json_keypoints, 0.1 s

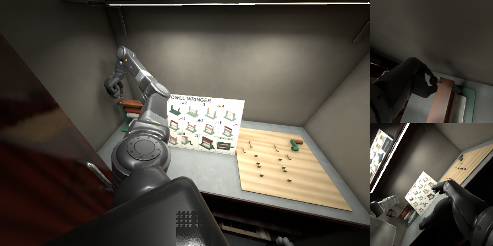R 197 -21 182, -28 96 6, 96 27 3, 96, tips 15 -12 123, 21 106 124, 4 106 125, -13 107 122, -28 104 102. L -31 819 240, 0 1 -100, 99 11 0, 12, tips 14 -28 124, 15 -65 125, 6 -45 63, -10 -43 56, -22 -42 51. Base. Head 63 41. Camera 25 79 590, 34 67 -66, 89 -45 0
{"right": {"points": [229.7, -135.8, 174.7, 140.8, -36.6, 179.9, 252.3, -4.8, 183.8], "thumb": [15.0, -12.0, 123.1], "index": [21.1, 105.7, 124.2], "middle": [4.0, 106.3, 125.3], "ring": [-12.5, 106.7, 121.6], "little": [-28.1, 104.4, 102.2]}, "left": {"points": [-30.6, 818.1, 360.1, -15.1, 820.7, 240.0, -47.0, 817.1, 240.1], "thumb": [14.3, -27.8, 124.0], "index": [15.4, -64.8, 125.2], "middle": [6.4, -45.0, 62.6], "ring": [-9.9, -43.0, 56.1], "little": [-21.8, -41.6, 50.6]}, "base": [0.0, 0.0, 0.000], "head": [1.100, 0.720]}

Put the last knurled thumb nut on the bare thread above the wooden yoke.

{"right": {"points": [230.1, -135.9, 174.4, 141.3, -36.6, 179.9, 252.8, -4.9, 183.7]}, "left": {"points": [-29.5, 818.5, 348.7, -20.1, 820.5, 228.6, -40.0, 818.3, 228.7], "thumb": [14.7, -38.8, 121.1], "index": [16.2, -53.3, 121.7], "middle": [6.3, -45.1, 62.7], "ring": [-10.1, -42.4, 56.0], "little": [-21.1, -40.8, 51.1]}}
